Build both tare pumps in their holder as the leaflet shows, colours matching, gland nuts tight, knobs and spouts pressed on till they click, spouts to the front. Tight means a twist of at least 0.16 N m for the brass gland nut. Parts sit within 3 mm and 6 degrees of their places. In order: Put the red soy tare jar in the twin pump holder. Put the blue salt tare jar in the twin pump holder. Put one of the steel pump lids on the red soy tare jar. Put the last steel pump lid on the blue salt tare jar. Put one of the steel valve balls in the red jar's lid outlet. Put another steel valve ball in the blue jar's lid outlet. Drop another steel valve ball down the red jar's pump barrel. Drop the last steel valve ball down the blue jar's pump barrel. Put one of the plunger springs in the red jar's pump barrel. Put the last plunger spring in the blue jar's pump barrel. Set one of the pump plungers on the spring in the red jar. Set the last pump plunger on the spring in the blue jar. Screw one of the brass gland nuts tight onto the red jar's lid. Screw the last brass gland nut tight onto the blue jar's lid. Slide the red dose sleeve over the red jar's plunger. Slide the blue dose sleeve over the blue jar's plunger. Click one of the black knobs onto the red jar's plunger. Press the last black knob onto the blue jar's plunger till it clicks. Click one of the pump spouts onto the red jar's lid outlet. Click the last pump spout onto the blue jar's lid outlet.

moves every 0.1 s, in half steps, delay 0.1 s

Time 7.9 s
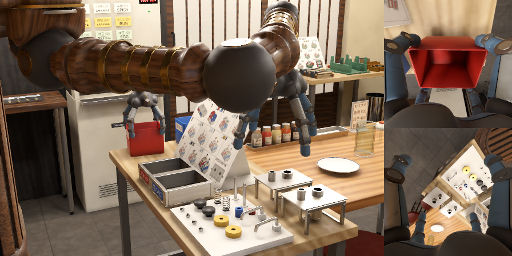C517 R550584507500600500458500591195t500390679i609500679m500609679r391500679e515528410 L444638709501600500453500412158t500589679i589501679m499412679r411499679e341557689

Lt500485501i471499500m501527500r529501500
Lt500467500i452498495m502545495r548500495
Lt500465499i447497493m503551493r550502493
Li452492493m507547493r547508493
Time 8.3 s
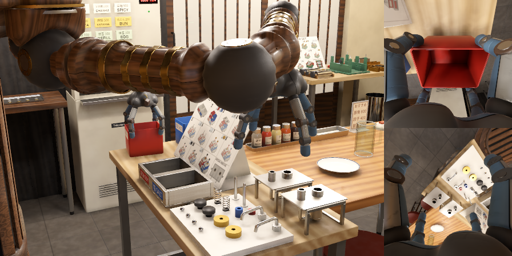C517 R550584507500600500458500591195t500390679i609500679m500609679r391500679e515528410 L444638709501600500453500412147t500587680i581507679m494420679r420493679e341557689

Li456486493m511544493r544514493
Li456484493m513542493r544517493
Li456483493m514542493r544519493
L499492498t500471499i457481493m515541493r543520493
L502472492t500473500i460480494m516539494r540522494e507480507
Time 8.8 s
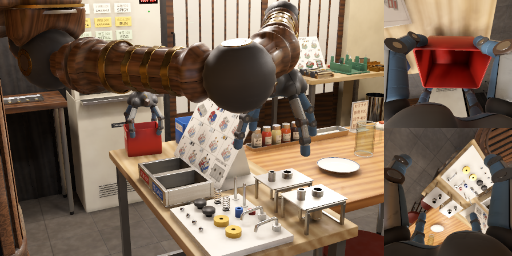C517 R550584507500600500458500591195t500390679i609500679m500609679r391500679e515528410 L444638709501600500453500412144t500586680i579509679m492423680r421491679e341557689

L505452479501498502500t500475500i461479495m517537495r539524494
L515442451i462478495m518536495r537525494
L525442423501496502500i462476494r537526494
L529450408i461475494m519537495r538528494e535484512
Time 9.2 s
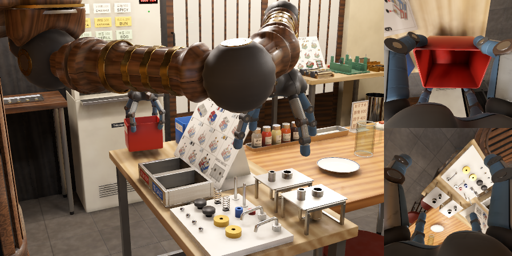C517 R550583507500600500458500591195t500390679i609500679m500609679r391500679e515528410 L447627699500600501454501411144t500586680i579508679m492422680r421492680e343552691

L533460403499496503500i460474493m520537494r538529493e543488514
L534468400498496501500t499474500i460473493m521538494r539530493e552496513
L534474400498496501500t499473499i458472492m522539493r540531492e557498512
L532476401499496503500e562496513
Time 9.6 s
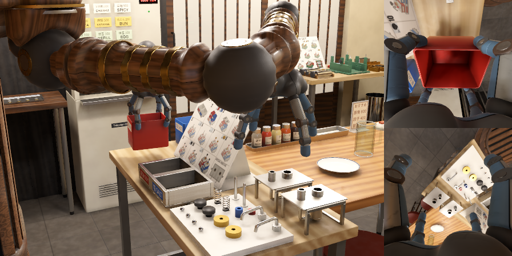C517 R550584507500600500458500591195t500390679i609500679m500609679r391500679e515528410 L455620678499600502457501410144t500586680i579507680m491422680r421492680e352550693

L532478401499496503500t499473499i459470492m523539493r540532492e573500511
L534480400500496500500t499474499i459469491m524539493r539532492e573506508
L535482399500496500500e581508505
L533486398499496503500t499474500i460469492m526539493e592504503
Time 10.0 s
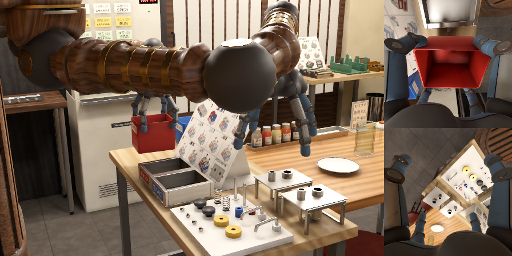C517 R550584507500600500458500591195t500390679i609500679m500609679r391500679e515528410 L462616656498600503461501408144t500586680i579507679m491422680r421492680e368550695

L533492398499496503500e594510499
L533496398498496501500t499474500m527538493r538532493e596512493
L533502403498496501500t499474500m528538493e598514487
L527512422t499474500e584514484
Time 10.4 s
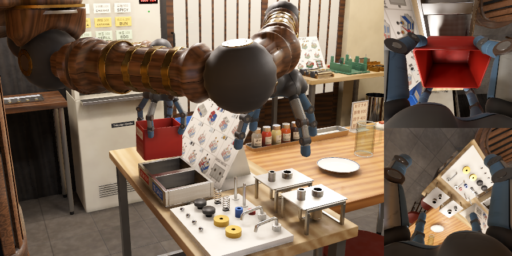C517 R550584507500600500458500591195t500390679i609500679m500609679r391500679e515528410 L470616634496600503464501407144t500586680i579508679m492422680r421492680e389552694

L518518444500498500500t499474500m529539492
L505512472t499473499i459468491
L499504491t498473499m531540491
Lt498473499
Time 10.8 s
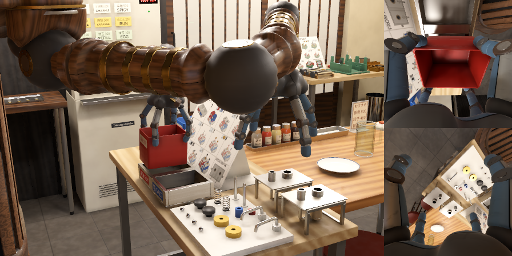C517 R550584507500600500458500591195t500390679i609500679m500609679r391500679e515528409 L473619627496600503465501406144t500586680i579508679m492422680r421492680e397554692

Lt498473499m532539491
L498496501t498474500i459469492
Lt498474500r537532493
L502502503t498474500i460469492m532539492
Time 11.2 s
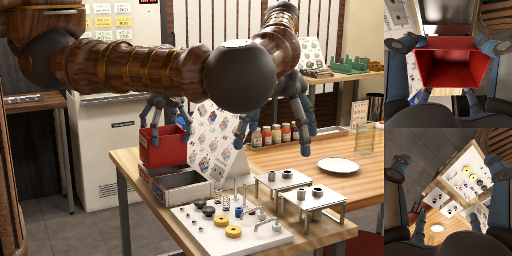C517 R550584507500600500458500591195t500390679i609500679m500609679r391500679e515528409 L473619627496600503465501406144t500586680i579508679m492422680r421492680e396555692

L511512505499500498500t498474500i459469492r538532493
L511516505t498473499m532539491
L505512504t498473499i459468491m532540491r538532492
L504506499502498499500t498473499
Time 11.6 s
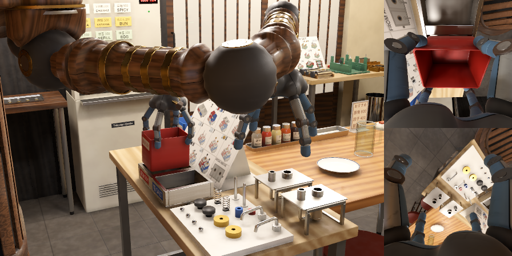C517 R550584507500600500458500591195t500390679i609500679m500609679r391500679e515528409 L475622628496600502465501406144t500586680i579508679m492422680r421492680e396556692

L508502494t498473499
L508500494t498473499m532539491
L501500497498502497500t498474500i459469492
L497502499t498474500i460469492m532539492
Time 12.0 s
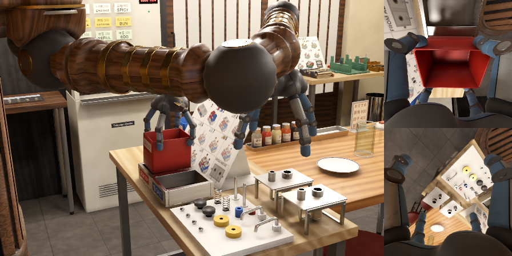C517 R550584507500600500458500591195t500390679i609500679m500609679r391500679e515528410 L476623628497600503466501406144t500586680i579507680m491422680r421492680e398557692

L493504500497500492500t498474500
L491506501497500492500t498474500
L489508502496500493500t498474500
L492508503t498474500
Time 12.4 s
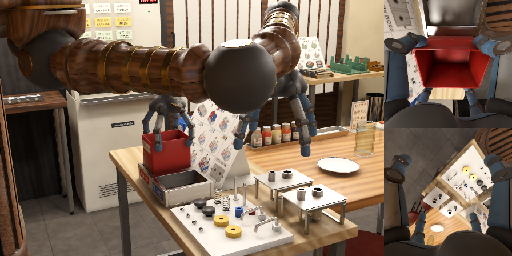C517 R550584507500600500458500591195t500390679i609500679m500609679r391500679e515528409 L475624628501600501466501406144t500586680i579507680m492422680r421492680e393559692

Lt498473499r539532492
Lt498473499i459468491m532540491
L497496499t498473499r540532492
Lt498473499
L497496499t498474500
Lt498474500i459469492m532539492r539532492
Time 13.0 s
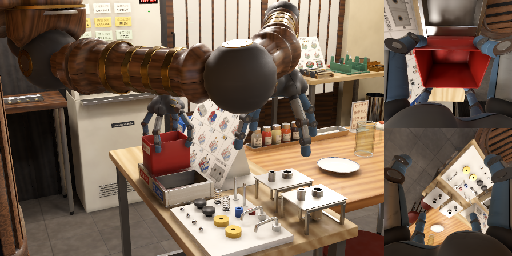C517 R550584507500600500458500591195t500390679i609500679m500609679r391500679e515528409 L475625628501600500466501406144t500586680i579508679m492422680r421492680e391560692

L496498501t497474500
Lt497474500
Lt497473499m532540491r540532491
Lt497473499i459468491
Lt497473499
L497500499t497473499
L497516499t497474500i460469492r540532492
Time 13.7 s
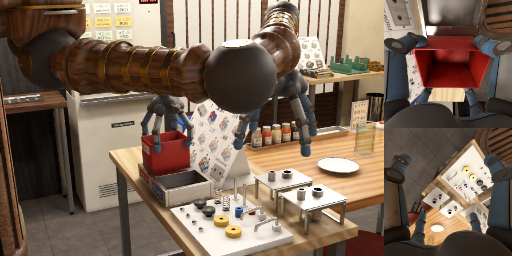C517 R550584507500600500458500591195t500390679i609500679m500609679r391500679e515528409 L474625628501600500466501406144t500586680i579508679m492422680r421492680e391560692

L497532499t497474500m532539492
L499538498t497474500e499516496
L499534498t497473500e501510497
L497526499t497473499m532540491r541532491e498514497
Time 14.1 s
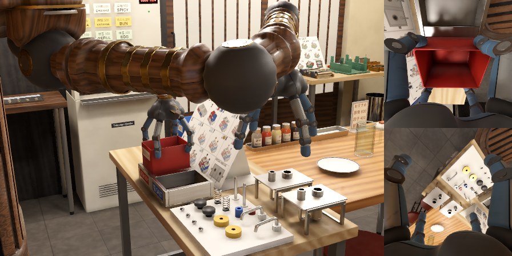C517 R550584507500600500458500591195t500390679i609500679m500609679r391500679e515528409 L474632628501600500466501406144t500586680i579508679m492422680r421492680e390563691

L498518501t498480501i467477495m523532495r533524495e502510496
Lt499493501i489496500m504511500r511505500e502504499
L497500499t500501500i501500500m500499500r499500500
Lt500501500r499500500
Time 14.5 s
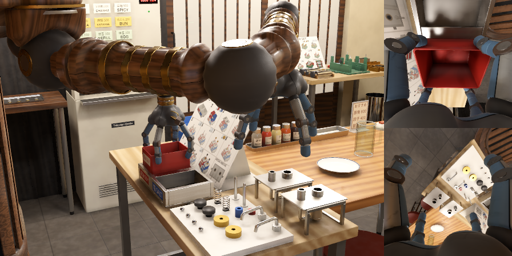C517 R550584506500600500458500591195t500390679i609500679m500609679r391500679e515528409 L474636628501600500466501406146t500587680i580509679m491422680r420491679e390565691

Lt500502499i502499500m501498500r498501500
Lt500502500i502498501m501498501r498502501
Lt500504500i506497501m503493501r494503501
Lt500509500i514495500m505485500r486505500
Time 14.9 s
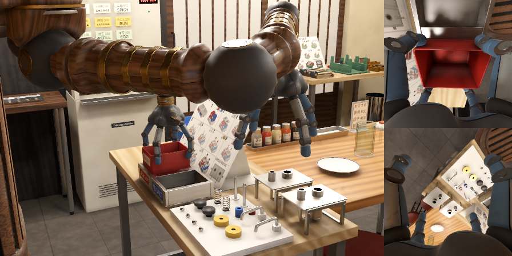C517 R550584507500600500458500591195t500390679i609500679m500609679r391500679e515528409 L474636628501600500466501406152t500590679i583508680m491418680r417491680e390565691

Lt500510499i516493499m507485499r486507499
Lt500506500i510495499
Lt500501500m504496499r496504499
Li500499499
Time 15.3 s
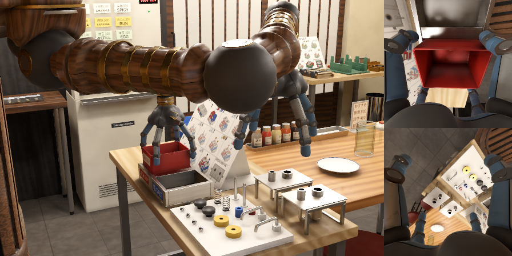C517 R550584507500600500458500591195t500390679i609500679m500609679r391500679e515528410 L474636628501600500466501406177t500600679i598501679m498403680r403498679e390565691

hold
Li500499500
Lt500499500
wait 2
L497466499
L498432501500502500500t500503500i503500500m500496500r497500500
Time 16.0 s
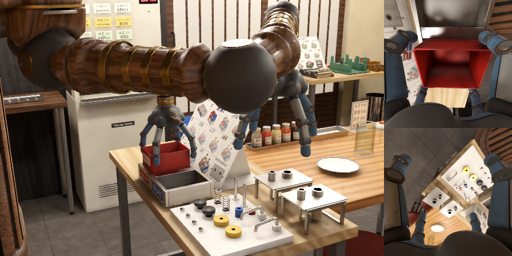C517 R550584507500600500458500591195t500390679i609500679m500609679r391500679e515528409 L474633628501600500466501406175t500598679i598500679m500403679r402500679e390564691

L502412513500512500500t500504500i504500500r496500500e510444515
L506406530500524500500m500496500
L509410549500530500500
L513420566501532502500
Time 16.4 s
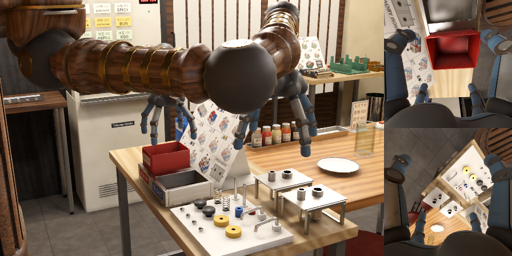C517 R550584506500600500458500591195t500390679i609500679m500609679r391500679e515528410 L476614634502600500452501412184t500602679i602500679m500398679r398500679e389551694

L516428581501534502500
L520436586500534500500
L519442589500532500500e487452506
L518446591501532502500
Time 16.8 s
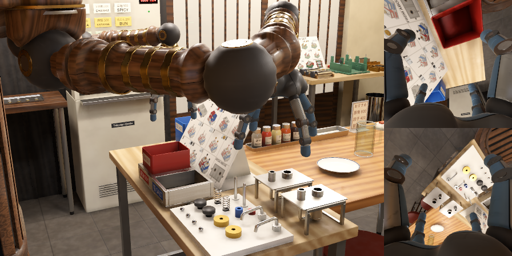C517 R550584507500600500458500591195t500390679i609500679m500609679r391500679e515528409 L480600653501600500431501428184t500602679i602500679m500398679r398500679e385541697

L520452593503532501500
L519458596502532499500
L521462599502532499500e503476501
L521468599503532501500e506470501
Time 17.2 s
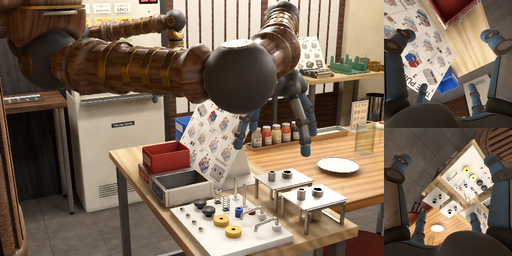C517 R550584507500600500458500591195t500390679i609500679m500609679r391500679e515528409 L485590674501600499415500448184t500602679i602500679m500398679r398500679e383534697

L521476599503534501500
L522482601502534499500
L522490604503532498500
L522502604504532499500e529488497
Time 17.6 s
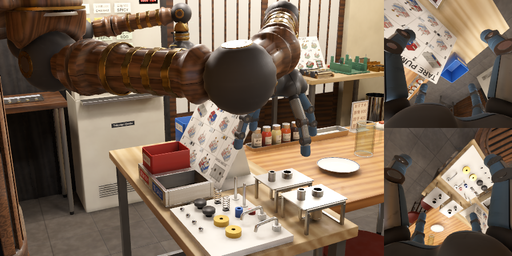C517 R550584507500600500458500591195t500390679i609500679m500609679r391500679e515529409 L490586697501600499404500471184t500602679i602500679m500398679r398500679e385531697

L522514601504532499500e538494496
L521526599504532499500e540506495
L520546590504532499500e542518494
L519562581503532498500e539524493
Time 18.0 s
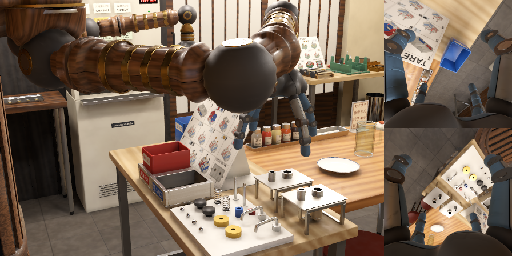C517 R550584507500600500458500591195t500390679i609500679m500609679r391500679e515528409 L494592719500600499400500496184t500602679i602500679m500398679r398500679e393532696

L514578568503532498500e539532493
L513588554504532499500e537538490
L509596538504534499500
L504600524504532499500
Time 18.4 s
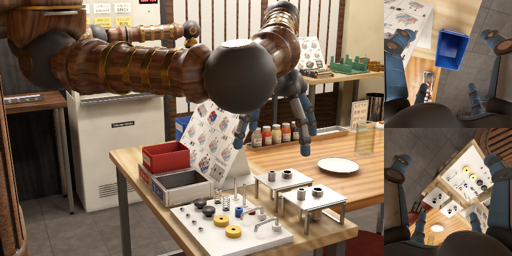C517 R550583507500600500458500591195t500390679i609500679m500609679r391500679e515528409 L497610732500600499402500522184t500602679i602500679m500398679r398500679e400539694

L502590511504526499500
L502570503503520498500
L499538498502512499500e511516495
hold
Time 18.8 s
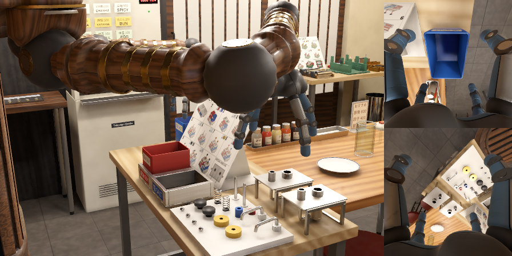C517 R550584507500600500458500591195t500390679i609500679m500609679r391500679e515528409 L498626734500600499407500537184t500602679i602500679m500398679r398500679e401547693

L499498496
hold
hold
hold
L501498497
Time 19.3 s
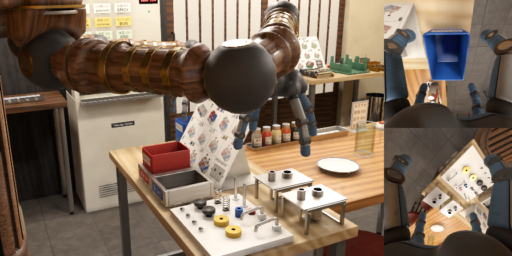C517 R550584507500600500458500591195t500390679i609500679m500609679r391500679e515528409 L498626733500600500407500537184t500602679i602500679m500398679r398500679e401547693

hold
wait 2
L501518497
L501540497
L501546497500498500500
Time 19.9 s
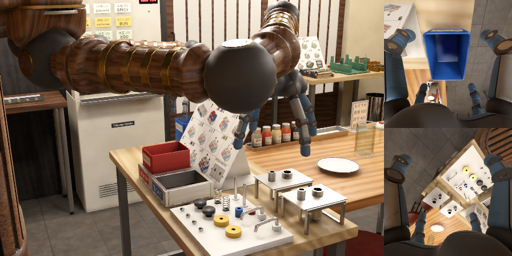C517 R550584507500600500458500591195t500390679i609500679m500609679r391500679e515528409 L498629733500600500407500537184t500602679i602500679m500398679r398500679e402550692

L499538498
L499528498
L499518498
L498508497
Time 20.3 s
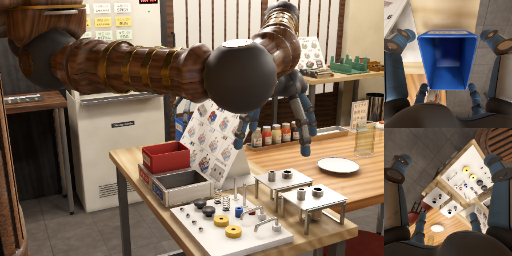C517 R550584507500600500458500591195t500390679i609500679m500609679r391500679e515528409 L499637733500600500407500536184t500602679i602500679m500398679r398500679e404553691

hold
hold
Lt500497500i498500500m500502500r503500500
Lt500491500i492500500m500508500r508500500
Lt500488500i489500500m500511500r512500500
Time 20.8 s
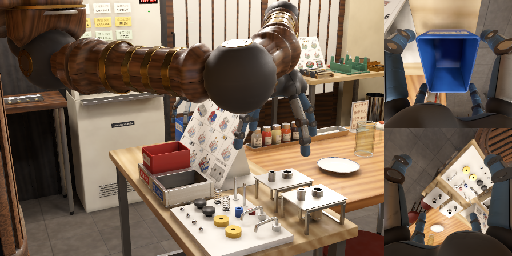C517 R550584507500600500458500591195t500390679i609500679m500609679r391500679e515528409 L499638733500600500407500536181t500600679i601500679m500399679r400500679e403554691

Li489500500m500511500r511500500
Lt500494500i489500500m500511500r512500500
Lt500499500i489500500m500511500r499500500
Lt500501501i491500501m500508501r509500501
